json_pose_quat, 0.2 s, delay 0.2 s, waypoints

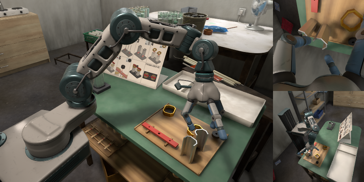R 403 -421 140, -28 -25 -93, 68 -73 -1, 57, tips 0 -38 158, 124 0 138, 0 38 158, -124 0 138. Base. Camera -123 -501 602, 68 48 -55, 58 -82 0
{"arm": {"position": [0.403, -0.421, 0.140], "rotation": [0.067, 0.914, 0.359, -0.178], "gripper": 0.057, "thumb": [0.000, -0.038, 0.158], "index": [0.124, 0.000, 0.138], "middle": [0.000, 0.038, 0.158], "ring": [-0.124, 0.000, 0.138]}, "base": [0.000, 0.000, 0.000]}

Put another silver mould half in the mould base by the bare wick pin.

{"arm": {"position": [0.403, -0.421, 0.136], "rotation": [0.069, 0.912, 0.364, -0.176], "index": [0.123, 0.000, 0.139], "middle": [0.000, 0.038, 0.157], "ring": [-0.123, 0.000, 0.139]}}
